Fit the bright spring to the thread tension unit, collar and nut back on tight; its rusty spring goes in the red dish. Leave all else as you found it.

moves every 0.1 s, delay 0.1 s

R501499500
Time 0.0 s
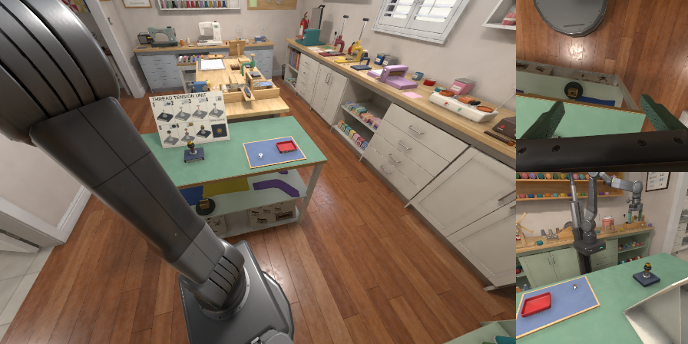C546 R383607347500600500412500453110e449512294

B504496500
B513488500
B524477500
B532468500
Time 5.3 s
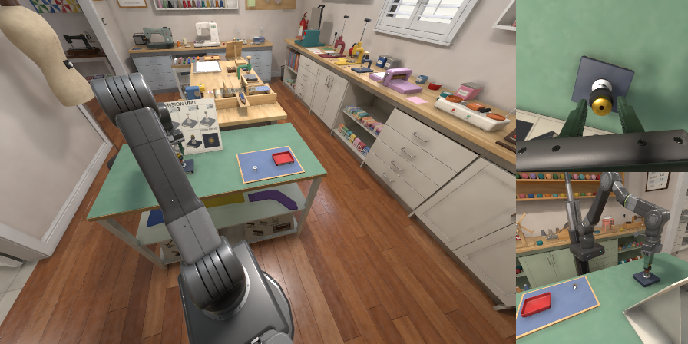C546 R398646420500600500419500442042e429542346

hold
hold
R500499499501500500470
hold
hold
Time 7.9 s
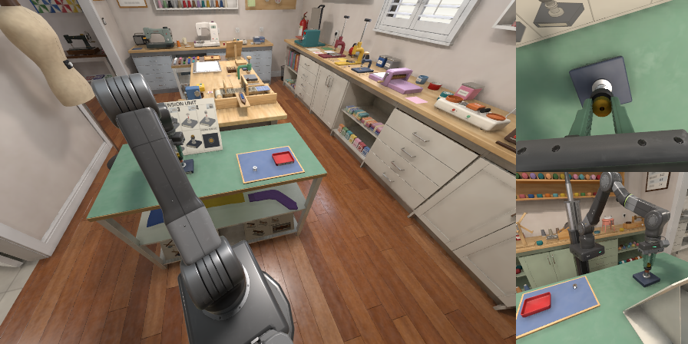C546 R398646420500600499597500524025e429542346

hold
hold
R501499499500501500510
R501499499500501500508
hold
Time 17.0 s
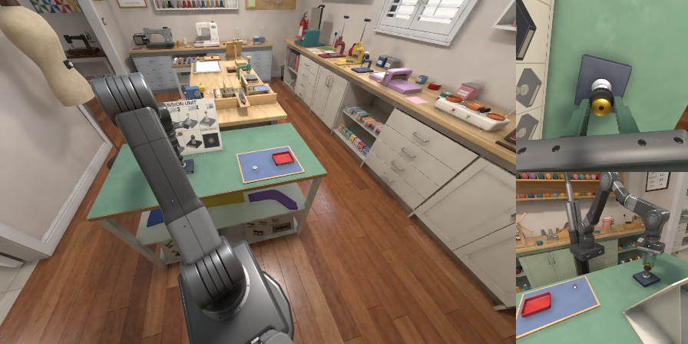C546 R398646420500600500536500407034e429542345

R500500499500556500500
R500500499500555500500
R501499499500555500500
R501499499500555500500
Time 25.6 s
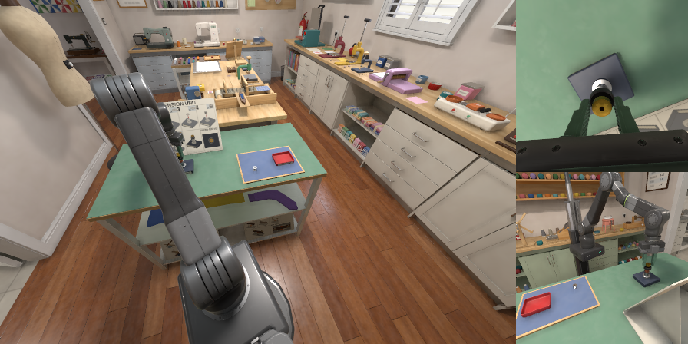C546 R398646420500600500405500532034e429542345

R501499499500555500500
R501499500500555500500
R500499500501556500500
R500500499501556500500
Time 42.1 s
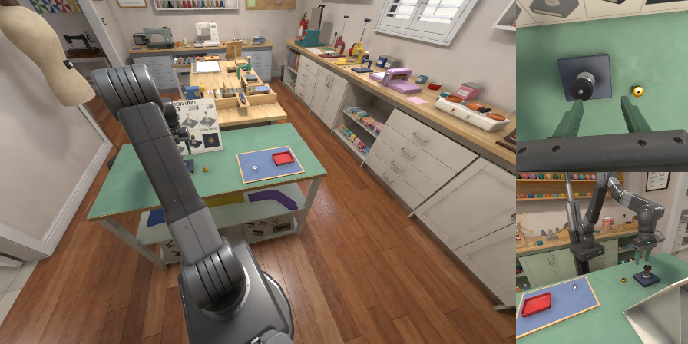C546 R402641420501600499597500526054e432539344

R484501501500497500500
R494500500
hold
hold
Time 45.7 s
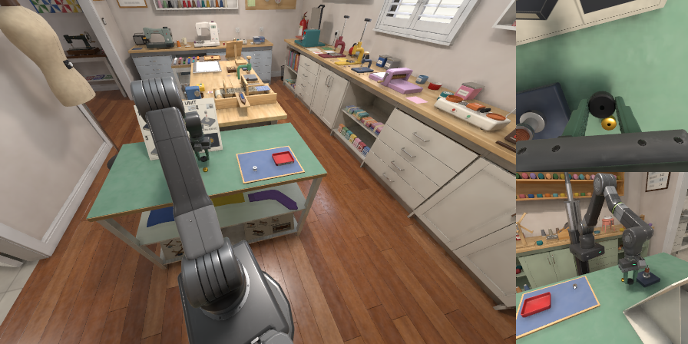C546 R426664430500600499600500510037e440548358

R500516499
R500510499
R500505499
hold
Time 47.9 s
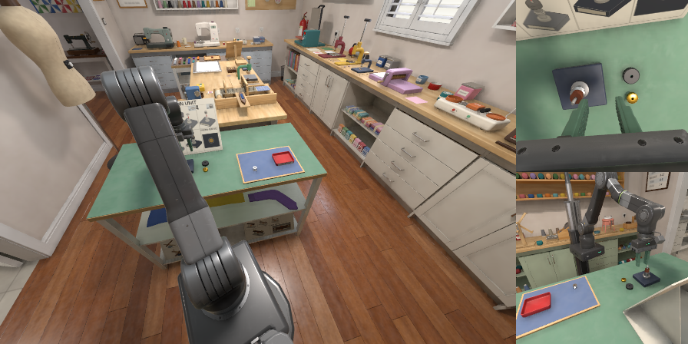C546 R405641423500600500597500523038e433539345

R476502491499495500500
R488501495500498501500
hold
R500499499
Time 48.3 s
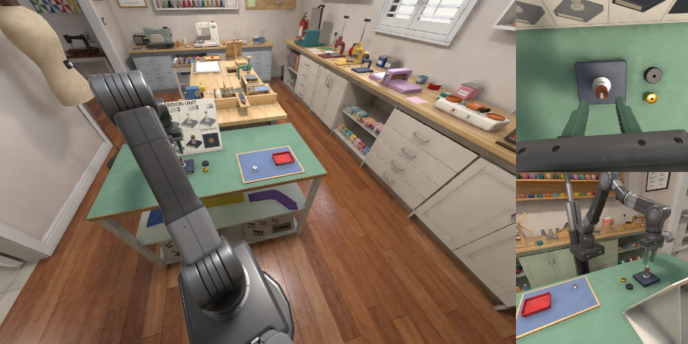C546 R398642420500600500596500528038e430540344

hold
hold
R501506499
R501515499
R500522499
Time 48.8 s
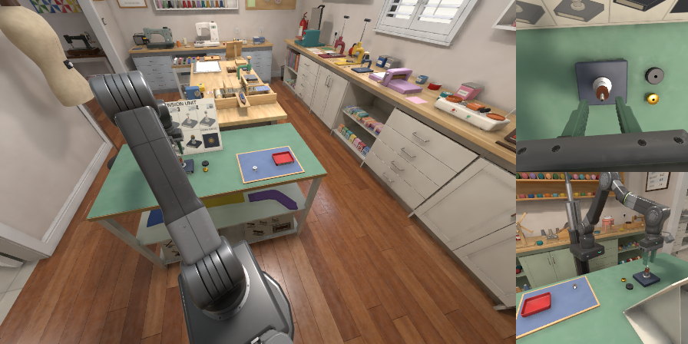C546 R398645420500600500596500528038e429541345

R500525500
R501521499
R501514499
R501506499
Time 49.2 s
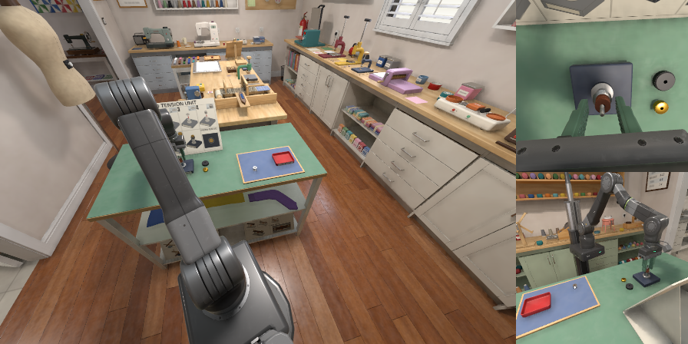C546 R398654420500600500596500528038e428545348

hold
hold
R500499499500500500479
hold
hold
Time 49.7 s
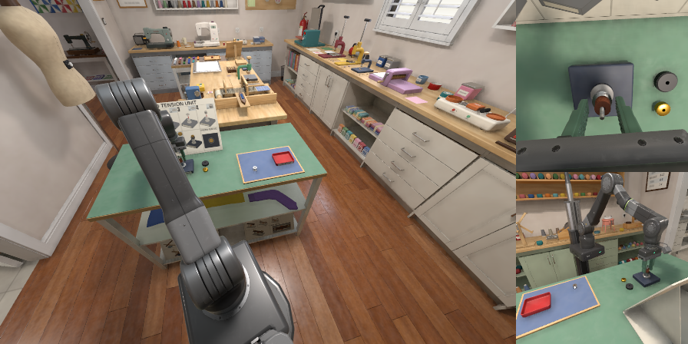C546 R398654420500600500596500528038e428545348

hold
hold
hold
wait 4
R501491500
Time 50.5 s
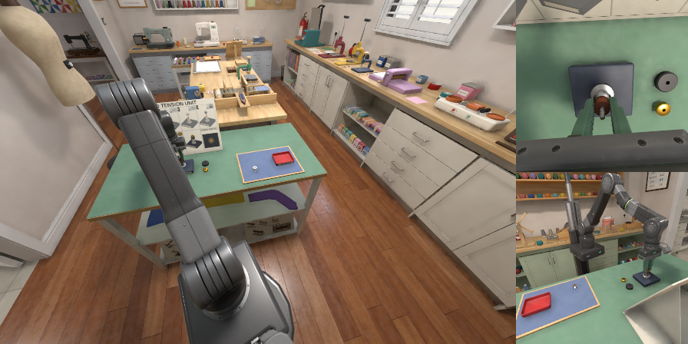C546 R398654420500600500596500528021e428545348

R501482500
R501475499
R502473499
R510471501500501500500
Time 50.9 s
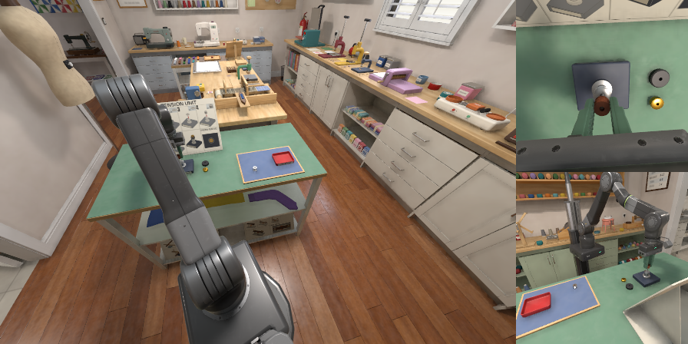C546 R398645420500600500596500528021e430541345

R521474502500504500500
R536485504500507500500
R548497504500508500500
R554504505500509500500
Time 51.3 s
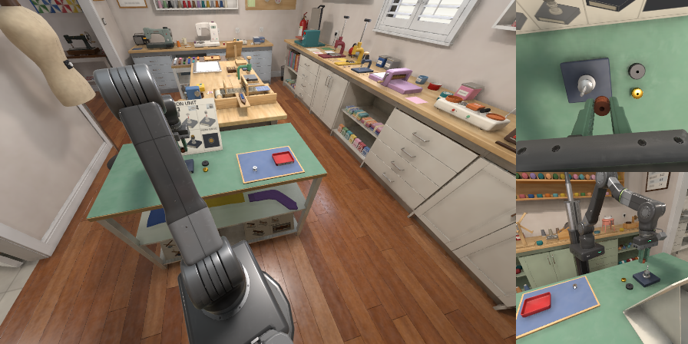C546 R412639422499600500598501519021e438536344

R554504505500510499500
R553504505500510499500
R553504505500510500500
R554504506500510500500
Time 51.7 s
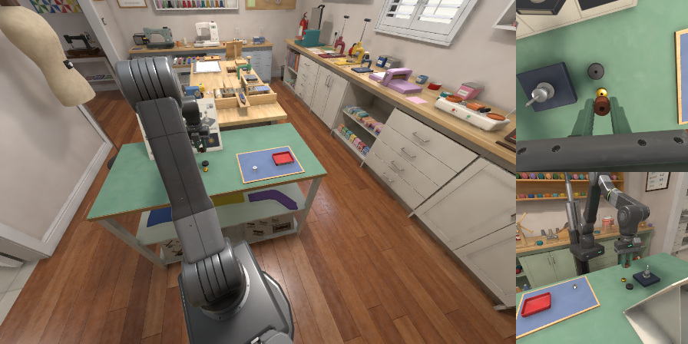C546 R435641424499600500600501505021e448534346

R554503506500509499500
R553504505500509499500
R552504505501510500500
R553504505501510500500
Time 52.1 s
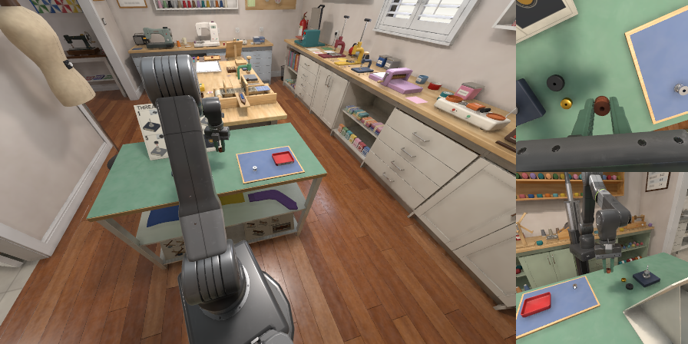C546 R458643427499600500600501490021e458534349

R553503505500510499500
R553504505500510499500
R553504505500510500500
R553504505500509500500
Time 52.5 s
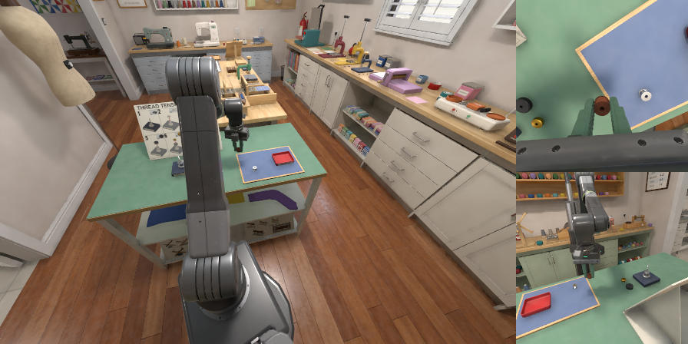C546 R481645430499600500597501475021e469536353

R553504505500509499500
R552504505500510499500
R552504505500510500500
R553503505501510500500
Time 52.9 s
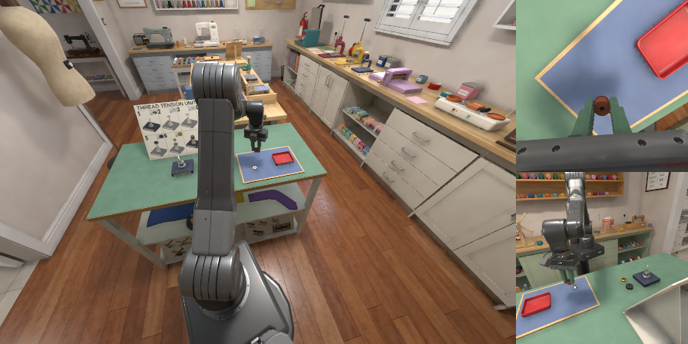C546 R504647432499600500592500462021e480540357

R553503504500510499500
R552503505500509499500
R551504505500509499500
R549504504501509500500
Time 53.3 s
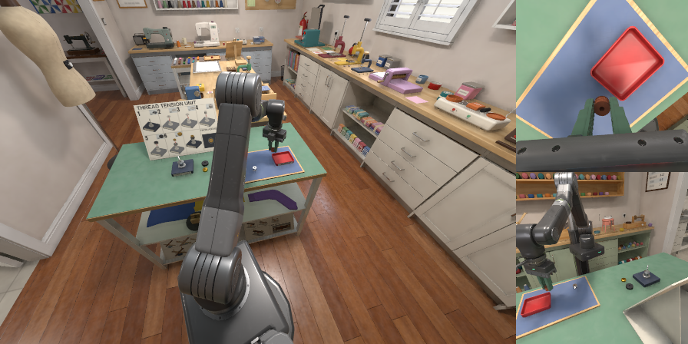C546 R526649435500600499586500449021e492546361

R543503503501508500500
R530501502500506499500
R518500501500504499500
R508499500
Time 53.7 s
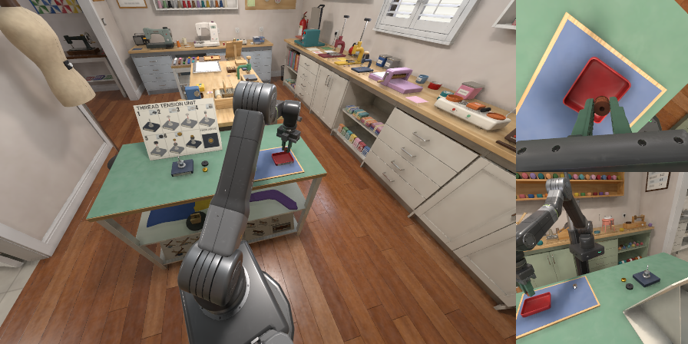C546 R540650436500600500581500441021e499552363

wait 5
R499499499
hold
hold
hold
R497505499
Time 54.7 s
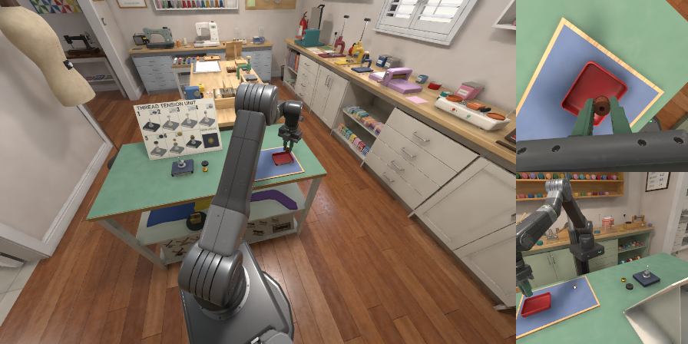C546 R541650436500600500581500441021e500552363

R494512499
R493522500
R493527500
R495525499
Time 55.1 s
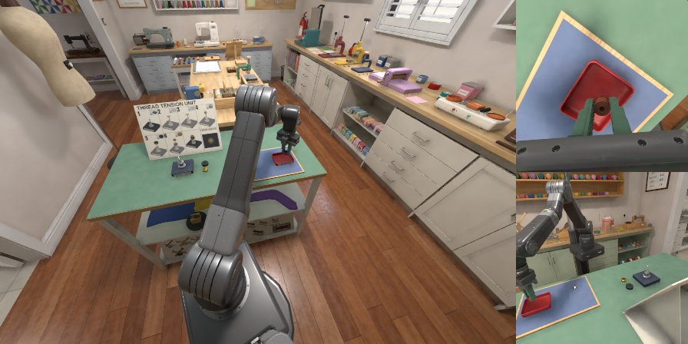C546 R539659437500600500581500441021e499555366

R498519499
R500513499
R500508499
R500504499
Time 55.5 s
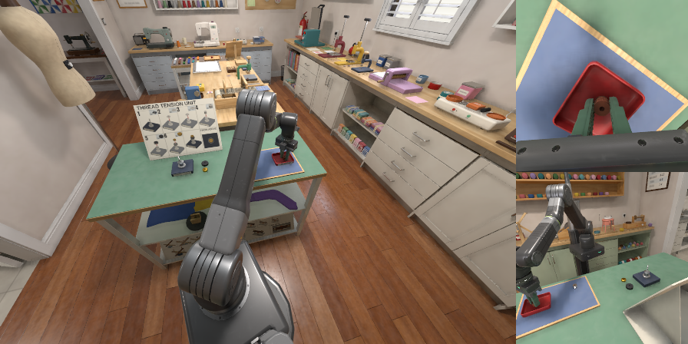C546 R538666437500600500581500441021e500558367

hold
hold
R499500499500500500510
hold
hold
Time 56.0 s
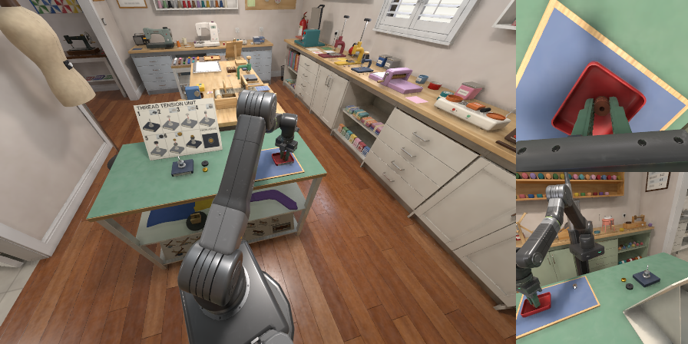C546 R538666437500600500581500441022e500558368

hold
hold
R500498498
R500493498
R500484499
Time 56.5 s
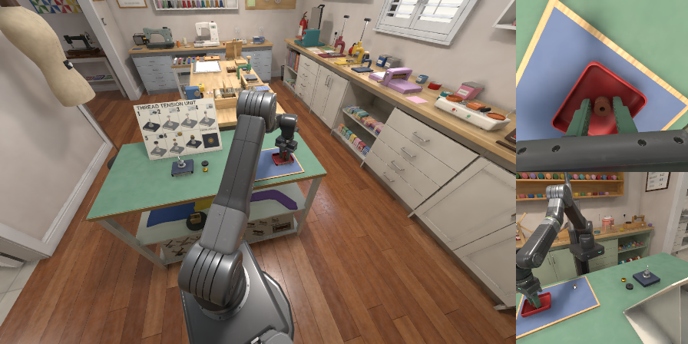C546 R538666437500600500581500441031e500558367

R494475496500499500513
R484467491500497500500
R472472484500495500500
R461488477500493500500
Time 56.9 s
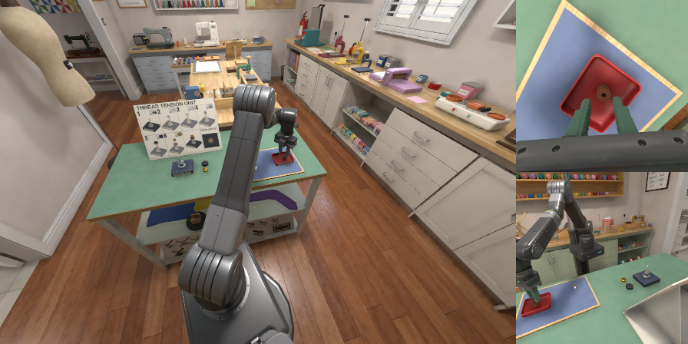C546 R534655434500600500582500443037e495549362

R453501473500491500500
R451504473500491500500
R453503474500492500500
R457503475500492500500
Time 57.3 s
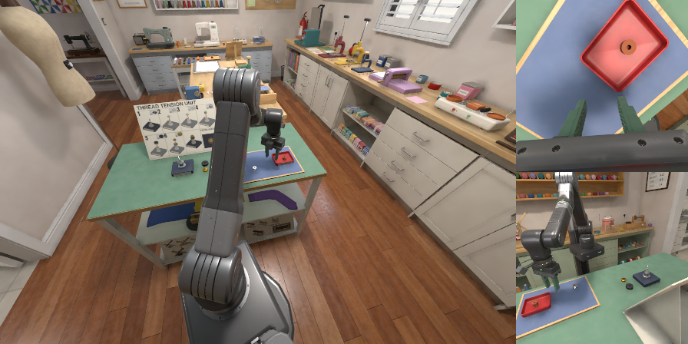C546 R514655424500600500589500454044e484539355

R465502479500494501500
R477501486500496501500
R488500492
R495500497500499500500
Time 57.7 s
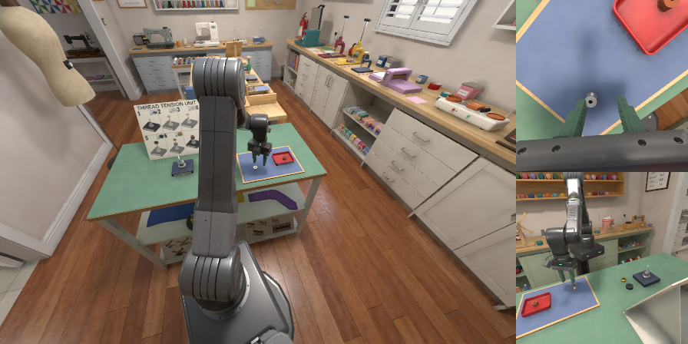C546 R501656417500600500592500461044e479535351

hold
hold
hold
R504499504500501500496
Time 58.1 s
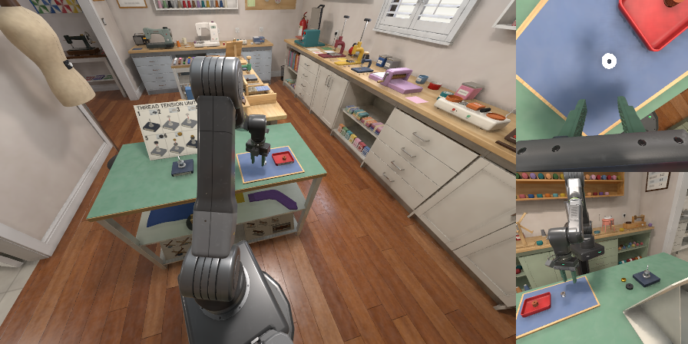C546 R501656417500600500592500462044e479535351

R510499512500502500500
R516499520500503500500
R519498523500503500500
R515499519500503500500
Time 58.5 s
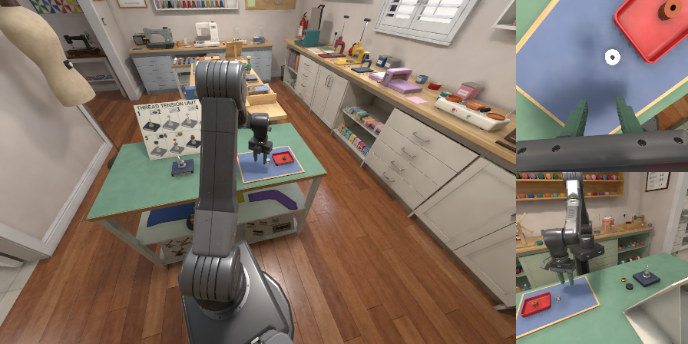C546 R506656423500600500591500459040e482540356

R510499511
R504499504
R501499501
hold
